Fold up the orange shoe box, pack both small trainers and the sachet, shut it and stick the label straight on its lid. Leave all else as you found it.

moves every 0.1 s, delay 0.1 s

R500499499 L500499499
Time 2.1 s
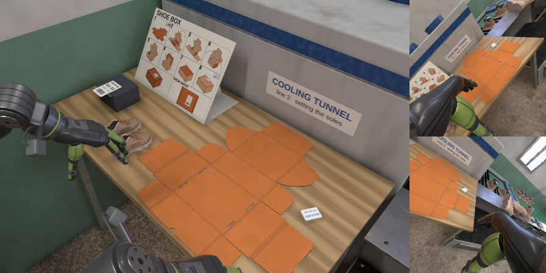C542 R496640304501600500589499545096t515488623i521606624m504606625r487607622l472604602e509612227 L438639374500600501411500454096t515512623i521394624m504394625r487393622l472396602e357635374

R500497499 L500496499
R500491499e500491501 L500491499e500493500
R500482498e500483501 L500483498e500485500
R500476498e499477501 L500476498e500479500
R500473498e498476501 L500472498e500474500
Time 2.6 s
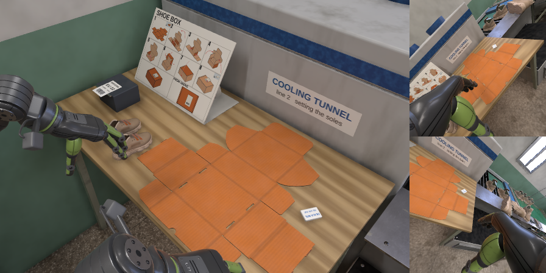C542 R496635304501600500589499545096t515488623i521606624m504606625r487607622l472604602e509608227 L438634374500600501411500454096t515512623i521394624m504394625r487393622l472396602e356632374

R500474499e499477501 L500474499e500477500
R499477499e499478501 L500477499e500480500
R499481499e500481501 L500480499e500483500
R500480499e500481501 L499479499e500482500
R500479499e500480501 L499479499e500481500
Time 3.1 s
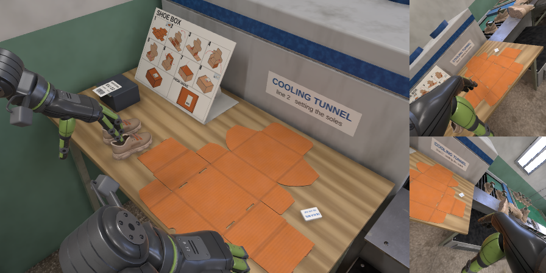C542 R496623304501600500589499545096t515488623i521606624m504606625r487607622l472604602e509596227 L439622374500600501411500454096t515512623i521394624m504394625r487393622l472396602e357619374

R500481498e500480501 L500480498e500483500
R499487498e501484501 L500487498e500489501
hold
hold
hold
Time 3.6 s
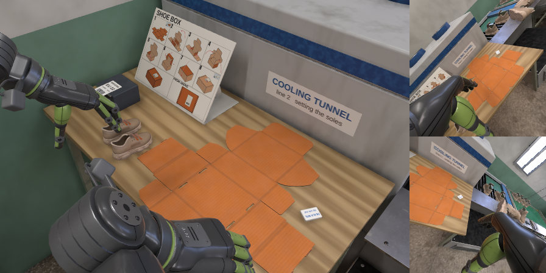C542 R496617304501600500589500545096t515488623i521606624m504606625r487607622l472604602e509587227 L439616374500600501411500454096t515512623i521394624m504394625r487393622l472396602e357612374

L499497498
hold
B501501501
B508505508
B519511518
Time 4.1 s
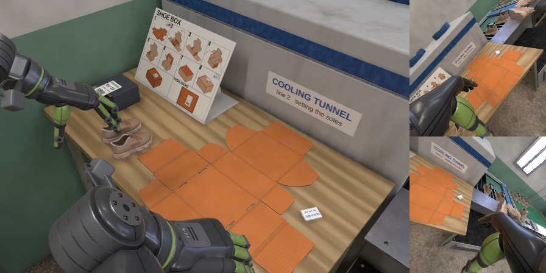C542 R496616304501600500589499545096t515488623i521606624m504606625r487607622l472604602e509588227 L438615374500600501411500454096t515512623i521394624m504394625r487393622l472396602e356612374

B531518530
B541524539
B548529546
B551532549
B553533551
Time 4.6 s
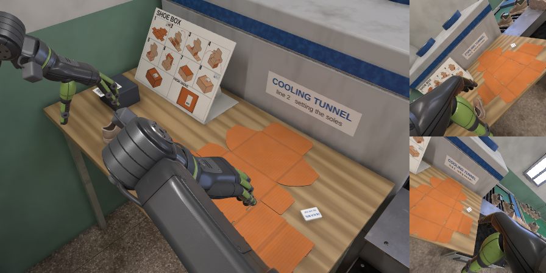C542 R500617336500600500582500557096t515488623i521606624m504606625r487607622l472604602e521588257 L433615398499600501418500443096t515512623i521394624m504394625r487393622l472396602e353612385

B551531550
B546528546
B539524539
B530518529
B519511518
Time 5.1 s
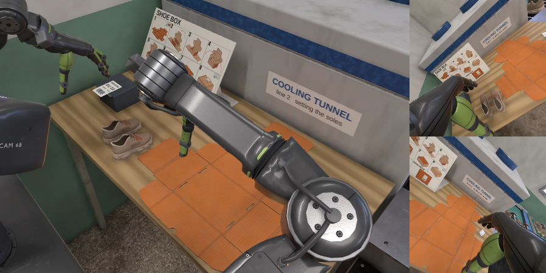C542 R498617377501600500572500570096t515488623i521606624m504606625r487607622l472604602e533587303 L422616426500600500429500430096t515512623i521394624m504394625r487393622l472396602e344612400

hold
hold
B500500500
Lm500502500
Li498500500m500519499r500511501l500502501
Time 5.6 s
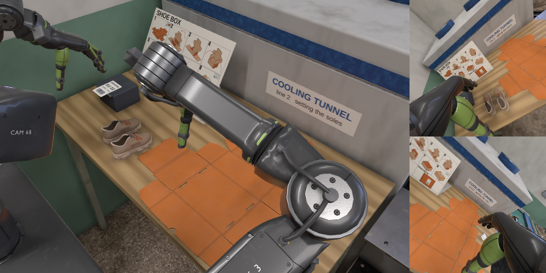C542 R497616380501600501570499571096t515488623i521606624m504606625r487607622l472604602e534587312 L420615428500600501430501428096t515512623i521394624m504394625r487393622l472396602e342611403

Li496500500m500544485r500542494l502524507
Li495500500m501554462r502563467l506554496
Lm502539457r503549448l507560468
Li498500500m502516470r502521458l505536455
Lm501504488l501510466
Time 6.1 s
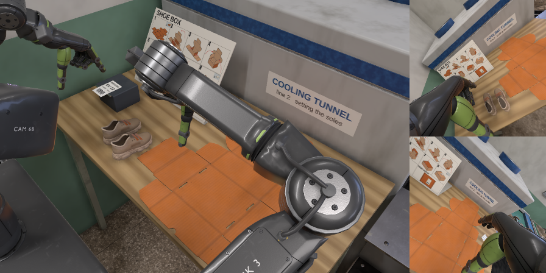C542 R497617381501600500570500571096t515488623i521606624m504606625r487607622l472604602e534588313 L420615430500600500430500428073t515512623i516396624m505453590r489458589l477452596e342612403

Lm500501494
Lm500500496r500500498l500499495
Rm500498500 Lr500500498l500499497
Ri498500500m500481499r500489501l500498501 Lr500500498l501500498
Ri496500500m500456485r500458494l502476507 Lr500500498l501500499
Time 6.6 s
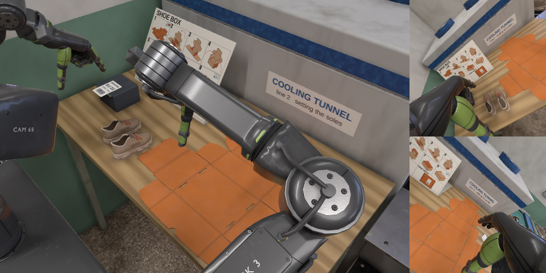C542 R497616381501600500570499571096t515488623i521606624m504604625r487606622l472604602e534588313 L420615429500600500430500428072t515512623i515394624m506456575r490460569l478461560e342612403

Ri495500500m502446462r502437467l506446496
Rm502461457r503451448l507440468
Ri498500500m502484470r502479458l505463455 Lr500499499
Rl501490466
Rm500499494
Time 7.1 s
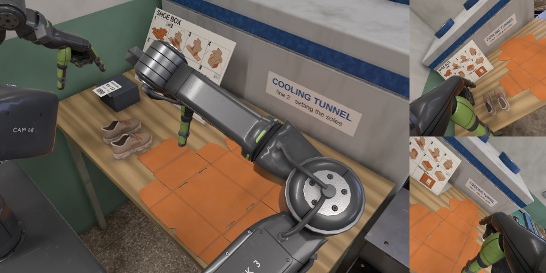C542 R497616381501600500570499571072t515488623i516605624m506544579r490539572l479537569e534588312 L420615429500600500430500428072t515512623i515394624m506456575r490460567l479461560e342612403

Rm500500496r500500498l500502495
Rr500500498l500501497 L500499499
Rr500500498l501500498 L499501502499501499500
Rr500500498l501500499 L499503507498502497500
L499506512497503496500
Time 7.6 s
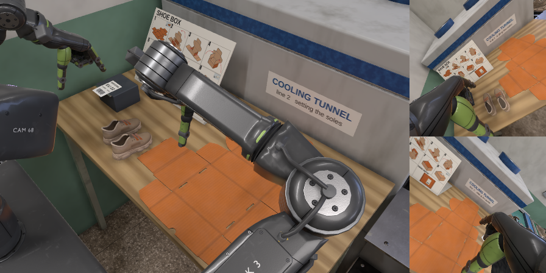C542 R497616381501600500570499571072t515488623i515606624m506544575r490539568l479539560e534588312 L420616430501600499430500429072t515512623i515394624m506456575r490460567l479461560e342612403

L499511517496504495500
Rr500501499 L501516522495506493500e504529503
L504521525495508491500e510537506
L510526527496510490500e516538508
L516533528496512490500e518538507
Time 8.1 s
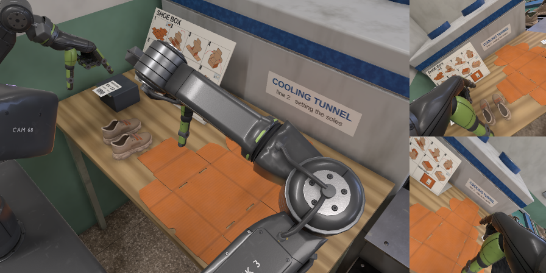C542 R497617381501600500570499571072t515488623i515606624m506544575r490540567l479539560e534588313 L421625442513599490422503437072t515512623i515394624m506456575r490460567l479461560e344625405

L525538527497514490500e525538509
L535542524498515490500e534539511
L545544519500516491500e540536512
L555544514502518491500e544531511
L563542507504519492500e548524511
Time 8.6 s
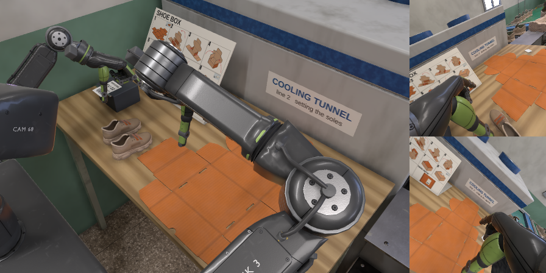C542 R497617381501600500570499571072t515488623i515606624m506544575r490540567l479539560e534588312 L439648455525595479409515461072t515512623i515394624m506456575r490460567l479461560e360644410

L568537500506519494500e550517510
L569533493508518495500e551512509
L568527489510518496500e550507507
L564521486511517497500e547502505
L557516485511515497500e542498503
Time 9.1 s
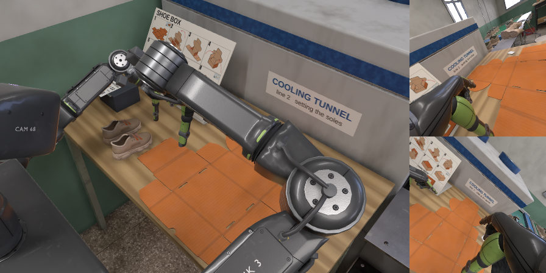C542 R497616381501600500570499571072t515488623i515606624m506544575r490540567l479539560e534588312 L475667454526595482403526498072t515512623i515394624m506456575r490460567l479461560e387652416

L549512484511513498500e536496502
L539507486510511499500e530495501
L528504489508509499500e523495500
L518502492505506499500e516496500
L510500495503503499500
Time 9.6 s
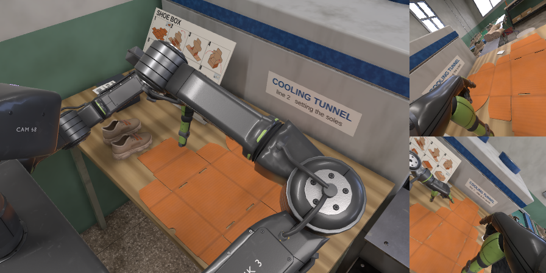C542 R497616381501600500570499571072t515488623i515606624m506544575r490540567l479539560e534587313 L497672448525597492406526523072t515512623i515394624m506456575r490460567l479461560e405650417

hold
hold
hold
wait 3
L500498497
hold
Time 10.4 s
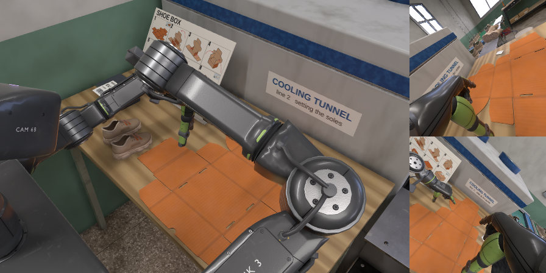C542 R497616381501600500570499571072t515488623i515606624m506544575r490540567l479539560e534587313 L499672447525596493407526525072t515512623i515394624m506456575r490460567l479461560e407650417

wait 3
R499500499500500501500
R496503500500500504500
R492506500500499508500e502505500
R488508501500499511500e503505499
R484509501500499515500e504507499
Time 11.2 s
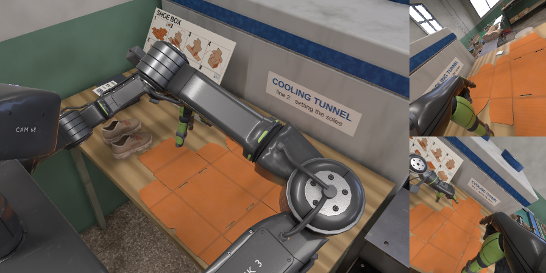C542 R495618382495600500570504572072t515488623i515606624m506544575r490540567l479539560e534589313 L499672447525596493407526525072t515512623i515394624m506456575r490460567l479461560e407650417

R480510502500499519500e506513500
R477510502500500523500e507515499
R473509502499501526500e506514499
R469505502499502530500e507516498
R467501502498503534500e508521498
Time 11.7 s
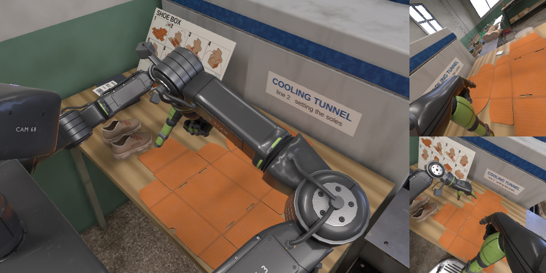C542 R482623384459591499563529572072t515488623i515606624m506544575r490540567l479539560e537594312 L499672447525596493407526525072t515512623i515394624m506456575r490460567l479461560e407650417

R467495502497505537500e509522496
R469488504496508541500e508522496
R473479506495510544500e509525494
R479472508493512547500e508526494
R488467512491514549500e507528494
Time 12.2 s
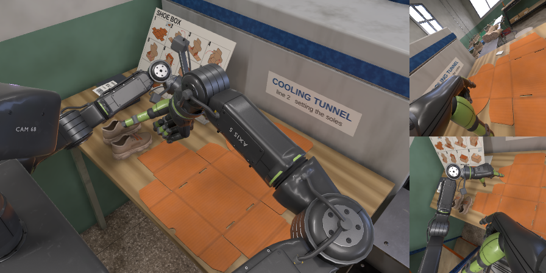C542 R465619386413550501539566564072t515488623i515606624m506544575r490540567l479539560e541605310 L499672447525596493407526525072t515512623i515394624m506456575r490460567l479461560e407650417

R501463517488517552500e507530492
R516461521486518554500e507530490
R532464526484520556500e506532488
R548472530481522557500e504533489 L499499498
R564482532479523557500e503531488
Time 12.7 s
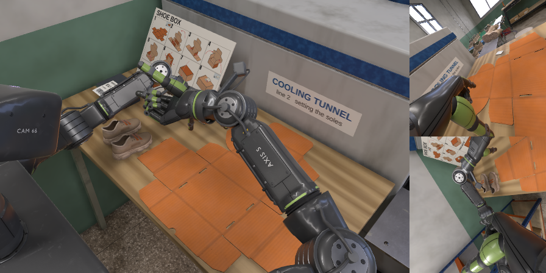C542 R467596398417455534471586542072t515488623i515606624m506544575r490540567l479539560e545620306 L499673447525597493407526525072t515512623i515394624m506456575r490460567l479461560e407650417

R577501532477523558500e502533486
R588518530476525559500e501532485
R593539524475526559500
R593560515474527558500
R589578504473527557500e498528482
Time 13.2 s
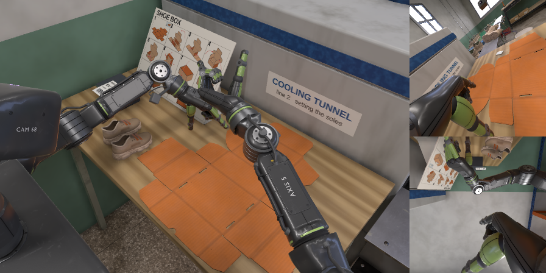C542 R512599417511439578417537541072t515488623i515606624m506544575r490540567l479539560e546636298 L499672447525596493407526525072t515512623i515394624m506456575r490460567l479461560e407650417

R582592492472528556500e497527482
R570598480472529553500e496524484
R556589473475527547500e496518487
R543572471478523541500e497512491
R531553473482518535500e498507495
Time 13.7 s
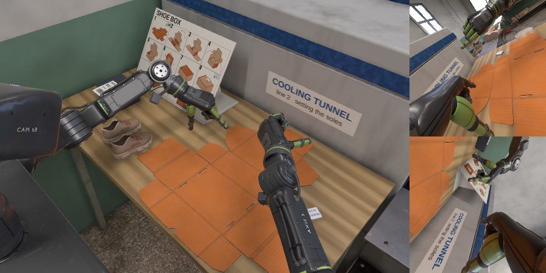C542 R555649412572526564437487577072t515488623i515606624m506544575r490540567l479539560e545648289 L499672447525596493407526525072t515512623i515394624m506456575r490460567l479461560e407650417

R521537476485513530500e499504499
R514524480488509527500e499502501
R507517483490506525500e499501502
R502513485492504524500e500499502
R498509486493502523500e500499502
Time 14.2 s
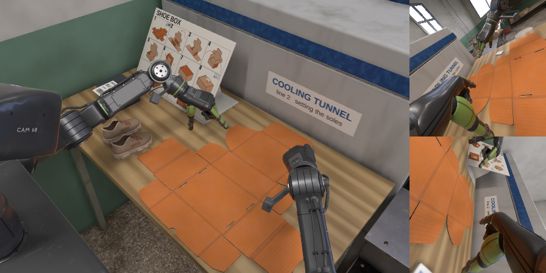C542 R566671400554577535466482592072t515488623i515606624m506544575r490540567l479539560e544651287 L499672447525596493407526525072t515512623i515394624m506456575r490460567l479461560e407650417

R495505487494501522500e499500502
R492502489496500520500
R492500490497499518500
R492498491498498517500
R492496492498498515500
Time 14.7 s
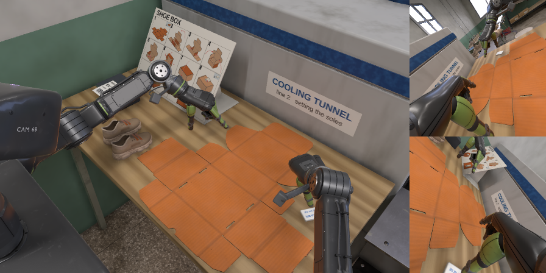C542 R562675393520594526474480594072t515488623i515606624m506544575r490540567l479539560e544651287 L499672447525596493407526525072t515512623i515394624m506456575r490460567l479461560e407650417

R492495493499498513500
R493495494500497511500
R494496495500498508500
R495496496500499506500
R497496497500499504500
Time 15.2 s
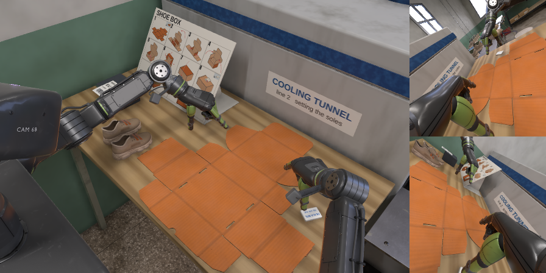C542 R558673390498597525475476594072t515488623i515606624m506544575r490540567l479539560e544651287 L499672447525596493407526525072t515512623i515394624m506456575r490460567l479461560e407650417

hold
hold
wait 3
R499498499
hold
R499498498
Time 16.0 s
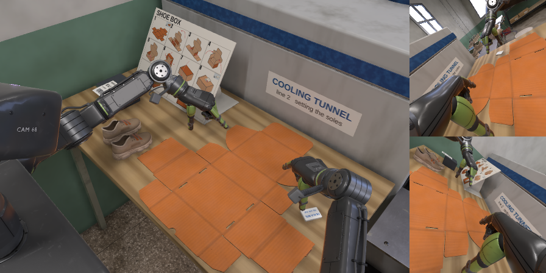C542 R557672390494597525475475593072t515488623i515606624m506544575r490540567l479539560e544651287 L499672447525596493407526525072t515512623i515394624m506456575r490460567l479461560e407650417

hold
hold
R498515503501500501500t500504501i500496501 L502515498t500496501i500504501
R496531506t500512502i500489502 L505531497500499501500t500488502i500511502
R496538506t500512501i500486501 L505537497t500488501i500513501
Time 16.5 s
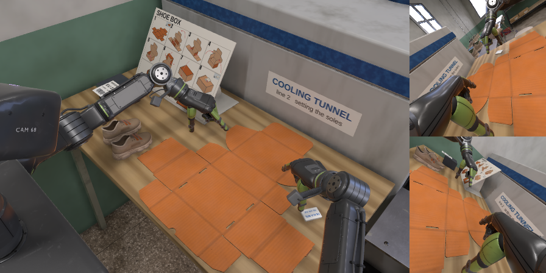C542 R556677390493597525475474593068t515490624i515602625m506544575r490540567l479539560e544652287 L499677446525597493407526525068t515510624i515398625m506456575r490460567l479461560e407651416

R497532505t500511499i500487495 L505531498t500489499i500513495
R498523502t500509493i500489489 L503523498t500491493i500511489
R498514500t500508491i500495492 L501514498t500492491i500505492
R498516499t500506494i500498495 L500510499t500496494i500502495
R499514500t500503497i499500500 L500509500t500498497i499500500
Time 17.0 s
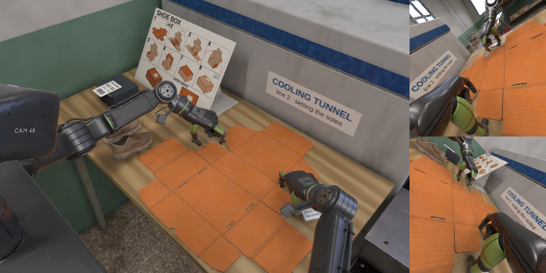C542 R555689392493597525475474593040t515508617i515584616m506544575r490540567l479539560e540657289 L501690446524597493406525524040t516491617i515416616m506456575r490460567l479461560e409656413

Rt500501498i499500499 Lt500499498i499501499
R498510499i500500499 L500501500t500499497i500500499
Rt500499499 Lt499499498
R498507500t500498501
hold
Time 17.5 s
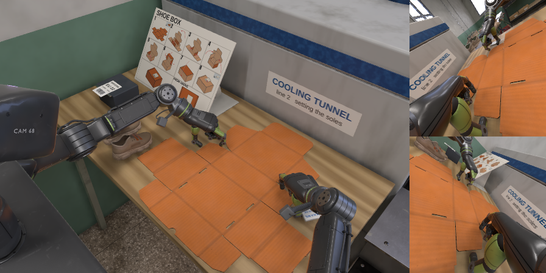C542 R556691392493597525475474593036t515512612i515583615m506544575r490540567l479539560e539658289 L501692446524597493406525524038t515490614i515417615m506456575r490460567l479461560e410657412

Rt500497502 Lt501500500
L499499500
Rt501496503 L499499501
hold
Rt501496503
hold
Rt501496503
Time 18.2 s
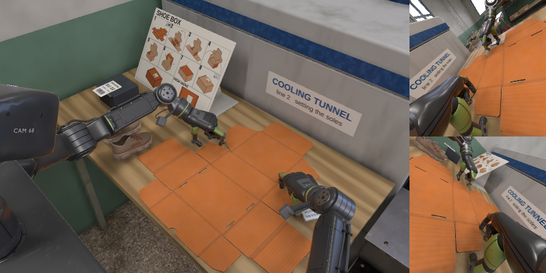C542 R555690393494597525475474593037t514511613i515583615m506544575r490540567l479539560e539658290 L501692446524597493406525524038t516489614i515417615m506456575r490460567l479461560e410657412

L500500499
Rt502496503 L500503499
L500504499
Rt502496502
hold
Lt499501501
hold
R498507499t502496501 L501502499
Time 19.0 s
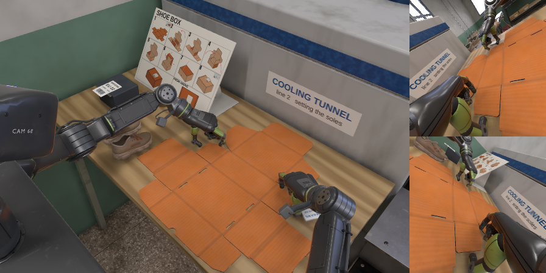C542 R556690393494597525475474593037t515511614i515583615m506544575r490540567l479539560e539658290 L501693446524597494406525524037t516489613i515417615m506456575r490460567l479461560e410657412

R497503499 L502501498t499501501
R496501501 L503500497t499501501
R495500502t503496501 L504500495
R493501503t504498501 L504500493
R491501505 L505500492
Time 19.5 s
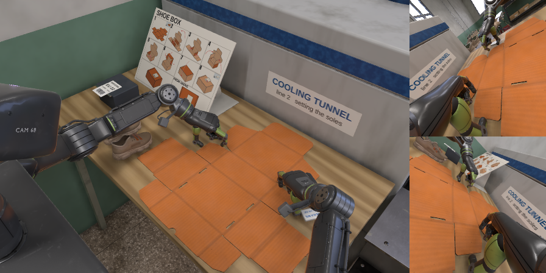C542 R555690394493597525475474593040t514508614i515583615m506544575r490540567l479539560e539658290 L503692445524597494406525524039t514490614i515417615m506456575r490460567l479461560e410657412

R492501504 L504501493
Rt504501500 L503501495t503499500
Rt505503499 Lt504497500
Rt506504499
Rt506505499 Lt505496499
R496500502 L501499496
R497495501t506506499 L500495497t506495498
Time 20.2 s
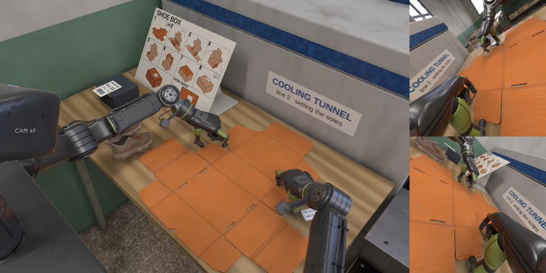C542 R554690394494597525475475593042t513507614i515583615m506544575r490540567l479539560e539658291 L503692444524597494406524525041t512492615i515417615m506456575r490460567l479461560e411657412

R496489501t505506499 L501489497
R495482502t504506499 L502483496t506494498
R493480504 L504481493
R491480506t503506498 L506482491
R490482508t503507498 L508484489
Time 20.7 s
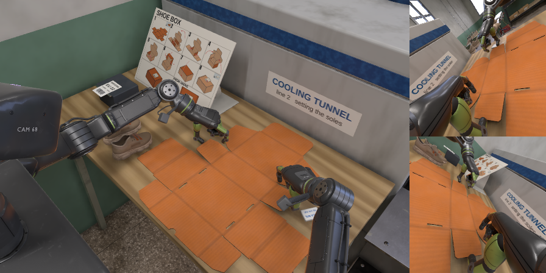C542 R553684395493597525475474593040t515509615i515583615m506544575r490540567l479539560e540656291 L503687444524597494406525525039t514490614i515417615m506456575r490460567l479461560e410656413

R489484509 L510485488t506496498
R488486510 L511487487t506496499
R487488511 L511490487
R487490512 L511492487
R487493512 L511493487t504499501
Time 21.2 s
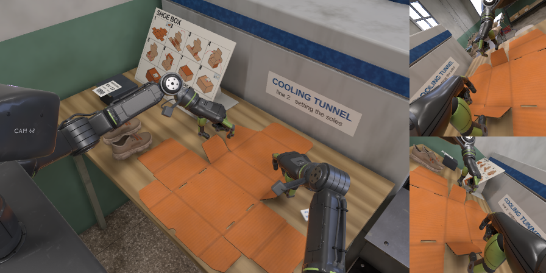C542 R549676398493597525475474593036t516512613i515583615m506544575r490540567l479539560e541653294 L507678440524597494406525525036t516487612i515417615m506456575r490460567l479461560e412653414

R493497506t501503501 L505497492t504500501
R504504494t500502501 L495504502t503501501
R512511485 L487511511t502502502
R514514484t499500501 L485514513t501502502
R513515485 L485516513t501502502e491502501
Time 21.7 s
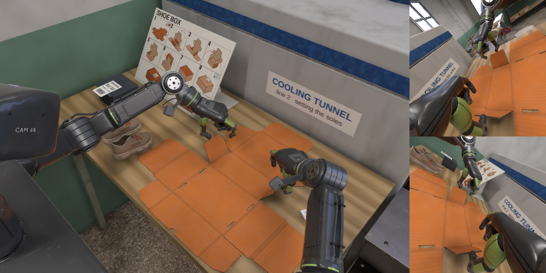C542 R549675398493597525475474593035t517513613i515583615m506544575r490540567l479539560e541653294 L508678440524597494406525524036t518488613i515417615m506456575r490460567l479461560e412653414

R513515486t499501500 L486516512t500501501
R511515487t499499500 L488516510t498501500
R508519489t499497500 L490518508t497500499
R505516493 L493516505
R502508497e500500499 L497508502
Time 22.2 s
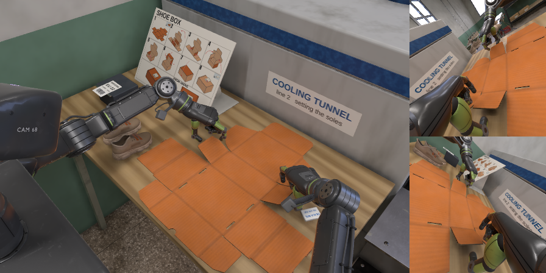C542 R556685392493596525475474593036t515512613i515583615m506544575r490540567l479539560e540657289 L501687446524597493406525524038t516490614i515417615m506456575r490460567l479461560e409655414

R500500499
hold
hold
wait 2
L500499498
hold
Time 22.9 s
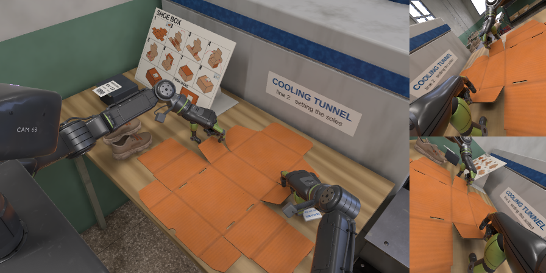C542 R556687391493596525475474593038t515511613i515583615m506544575r490540567l479539560e540657288 L500690447524597493406525524038t515489614i515417615m506456575r490460567l479461560e409656413

hold
hold
R490500509505500501500 L509500490499500495500
R482499518509500503500 L517499482498500491500
R483490516509500503500 L515490483497499490500
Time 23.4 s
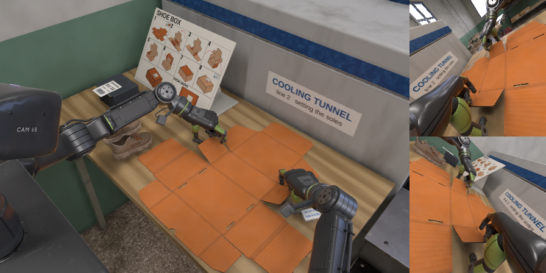C542 R554687394491595530475469592038t515511613i515583615m506544575r490540567l479539560e540658289 L503690444529595492408530524038t515489614i515417615m506456575r490460567l479461560e409657413

R490479510508501503500 L510478489497498491500
R491474509509503504500 L508474491495497492500
R489477510509505506500t500500501 L510476488493495492500
R486482514507507507500 L515481485493494493500
R484487517505507507500 L518486483494493495500
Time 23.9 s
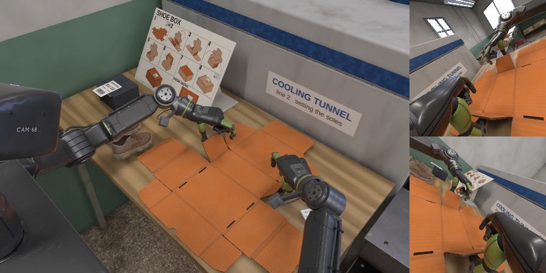C542 R547677402486588545484453587039t515510614i515583615m506544575r490540567l479539560e537661290 L510679438544589487412546515038t515490614i515417615m506456575r490460567l479461560e408661410

R482493519503507506500 L520493481494493497500
R481500520501507506500 L520501481494494499500
R483510517500505505500 L517511484495495500500
R488519512500504503500 L513519487497496500500
R494526504t501502499 L506525493e502508493
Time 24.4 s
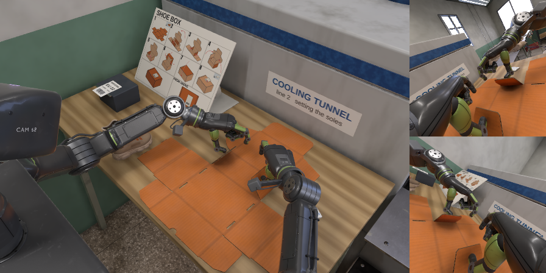C542 R538677412482585549498450586039t515510614i515583615m506544575r490540567l479539560e533664295 L521680429549586483413550501038t515489614i515417615m506456575r490460567l479461560e411665407

R498526499 L501525498
R500517498 L498517501
Lt500501501
Rt500498501
Rt499497501 Lt500502501
hold
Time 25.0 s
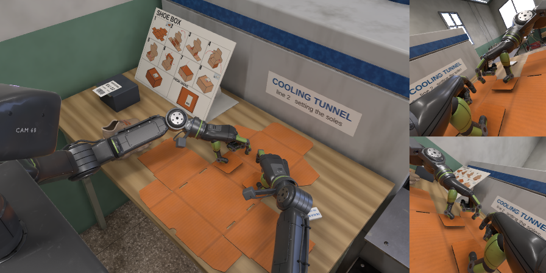C542 R538686413482585550500450586036t516513614i515583615m506544575r490540567l479539560e530668295 L521689429549586483413550500036t516488614i515417615m506456575r490460567l479461560e412668404

R500498499 L500498500t499503500
R500490500t499496501 L500490499
R500481500 L500480498t499504500
R501476497500499500500 L498475500
R504477494500498499500e511488497 L494477503501502500500
R508481490501497497500e511490494 L490482507502503500500t500500501
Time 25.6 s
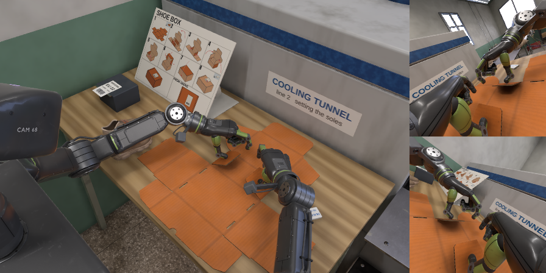C542 R538680412482585549499450587040t515509615i515583615m506544575r490540567l479539560e531666296 L521682429549586483413550500040t515492614i515417615m506456575r490460567l479461560e411666406

R511486486501496496500t500501499 L486486511504504499500t500498500
R513493483500495496500t500502499 L483493513504505499500
R514495482500495496500 L482496513504505500500
R513492480498497497500 L481492512503503502500
R511486479496499499500 L480485510502501505500
